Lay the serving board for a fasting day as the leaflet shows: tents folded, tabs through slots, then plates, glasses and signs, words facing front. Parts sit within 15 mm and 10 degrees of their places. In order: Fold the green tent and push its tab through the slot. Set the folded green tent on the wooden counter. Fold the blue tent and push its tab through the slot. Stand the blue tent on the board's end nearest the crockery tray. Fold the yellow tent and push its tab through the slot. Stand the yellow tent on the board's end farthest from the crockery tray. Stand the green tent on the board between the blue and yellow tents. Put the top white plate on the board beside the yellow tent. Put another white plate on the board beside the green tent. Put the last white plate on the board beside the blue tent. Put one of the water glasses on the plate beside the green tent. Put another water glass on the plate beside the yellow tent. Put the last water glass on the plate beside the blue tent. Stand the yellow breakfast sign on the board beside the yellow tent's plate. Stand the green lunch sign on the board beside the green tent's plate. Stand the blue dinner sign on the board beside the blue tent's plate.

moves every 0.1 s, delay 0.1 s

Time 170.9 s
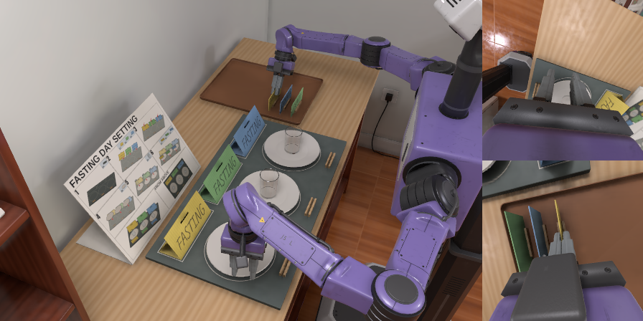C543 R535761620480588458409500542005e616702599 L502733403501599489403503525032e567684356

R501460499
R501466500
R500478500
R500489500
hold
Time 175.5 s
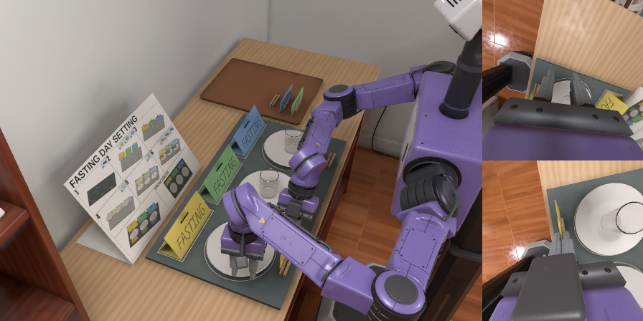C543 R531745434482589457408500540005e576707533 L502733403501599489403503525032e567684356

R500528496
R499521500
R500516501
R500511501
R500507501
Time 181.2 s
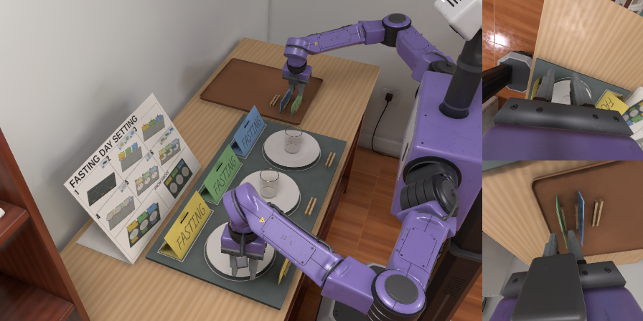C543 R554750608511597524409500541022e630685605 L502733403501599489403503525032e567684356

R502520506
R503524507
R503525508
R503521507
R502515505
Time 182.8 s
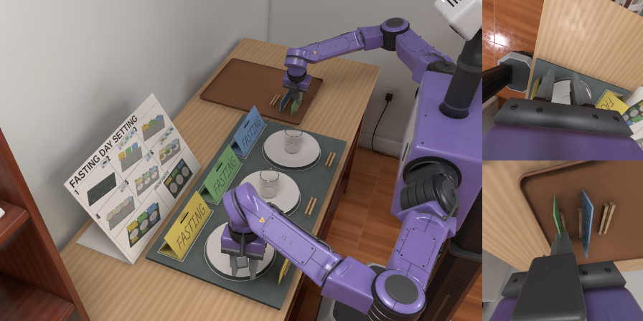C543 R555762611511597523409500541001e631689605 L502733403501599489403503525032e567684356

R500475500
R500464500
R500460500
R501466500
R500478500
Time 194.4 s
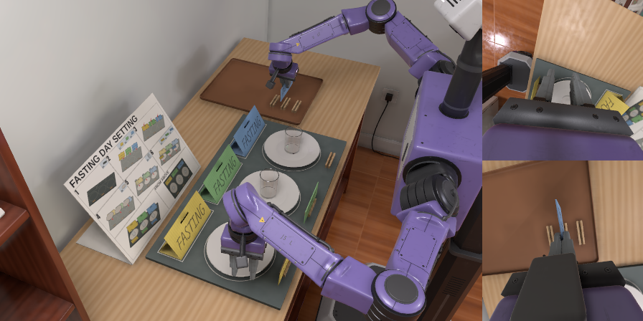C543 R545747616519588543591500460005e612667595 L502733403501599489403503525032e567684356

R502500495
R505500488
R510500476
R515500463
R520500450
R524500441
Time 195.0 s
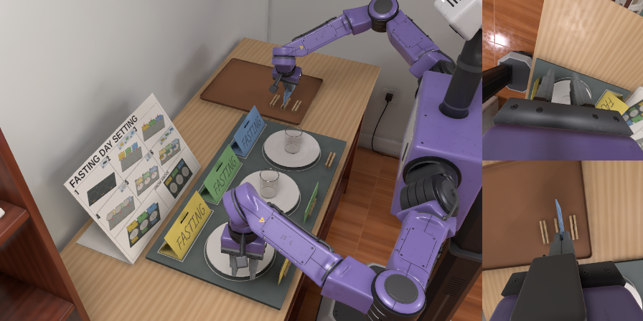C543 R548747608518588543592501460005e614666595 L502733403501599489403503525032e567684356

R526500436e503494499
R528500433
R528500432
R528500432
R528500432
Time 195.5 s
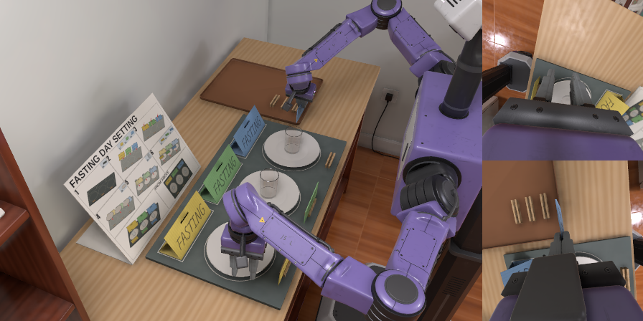C543 R556747585518588543592501460005e615663595 L502733403501599489403503525032e567684356

R528501432
R528501431
R528501432
R528501433
R527502435
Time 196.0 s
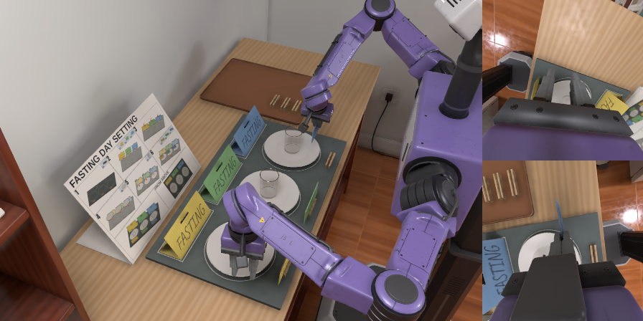C543 R568747555519588544592501460005e607662590 L502733403501599489403503525032e567684356

R524507442
R519512452
R514518466
R509522479
R504523490e489519497
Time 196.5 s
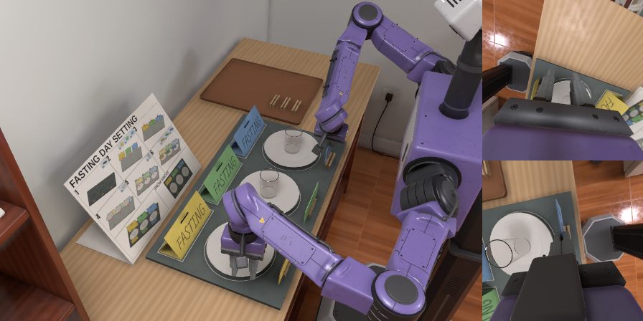C543 R575750536519588544592500460005e596665581 L502733403501599489403503525032e567684356

R502522496
R500518499
R500514499
R500509499
R500506500
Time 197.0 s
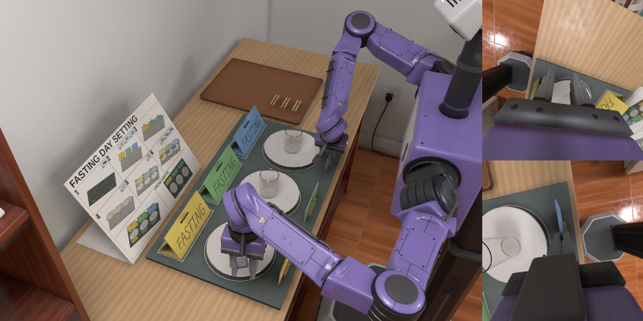C543 R576758534519588543591500459005e592671580 L502733403501599489403503525032e567684356

hold
R500502500500500500517
hold
hold
hold
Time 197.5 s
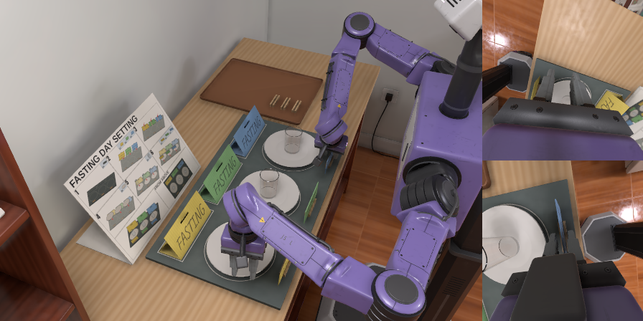C543 R576760533519588543591500460022e592672580 L502733403501599489403503525032e567684356

hold
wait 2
R500496499
R499492497
R497483492
R496474489
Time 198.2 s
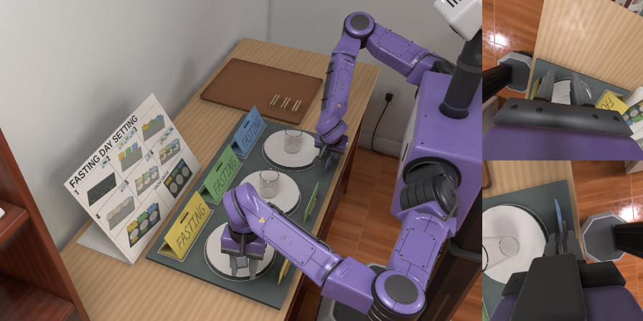C543 R576759533519588543591500459022e592672579 L502733403501599489403503525032e567684356

R496463486
R500454485
R509447485
R519444485500500500540
R529447485500500500540
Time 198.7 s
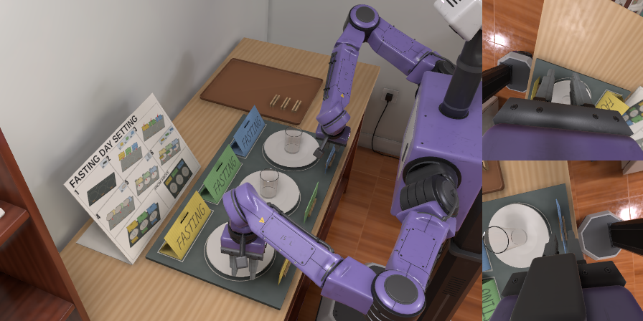C543 R575747529519588543591500460022e593664577 L502733403501599489403503525032e567684356

R533454486500500500533
R529465489
R522476492
R513487496
hold
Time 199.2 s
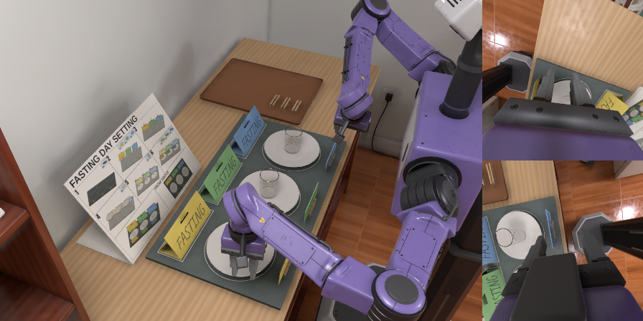C543 R585728523518589543592501460070e598655577 L502733403501599489403503525032e567684356

hold
hold
hold
hold
hold
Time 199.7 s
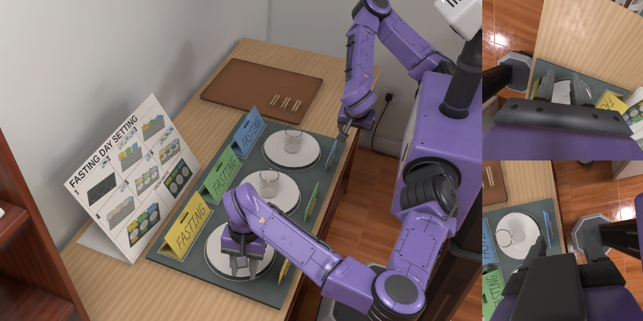C543 R588726522519588543592500460070e598654577 L502733403501599489403503525032e567684356

hold
hold
hold
hold
hold
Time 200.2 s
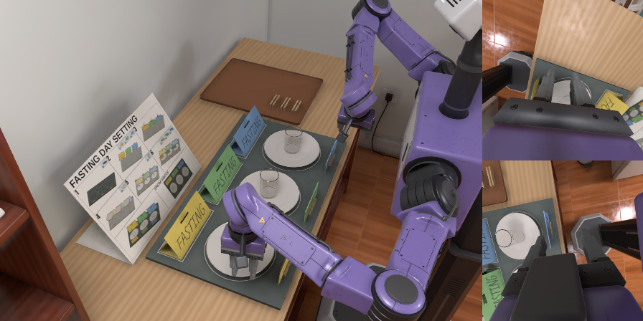C543 R588726522519588543592500460070e598654577 L502733403501599489403503525032e567684356

done
